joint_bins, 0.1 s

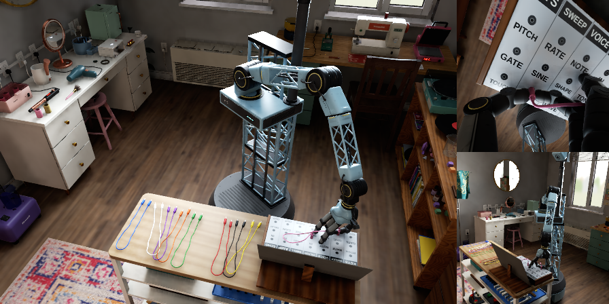R joints -91 65 -10 79 8 36 105, 156 777 63, 8 1 -100, 90 -42 7, 5, tips 0 -17 157, 30 94 177, 0 12 159, -30 95 176. Torso joints 613. Base. Camera 1189 1318 1410, -46 -62 -63, -80 60 0

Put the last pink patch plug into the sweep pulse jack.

128 128 128 128 128 128 128 0 128 119 133 128 135 124 128 142 136 128 136 124 128 128 128 128
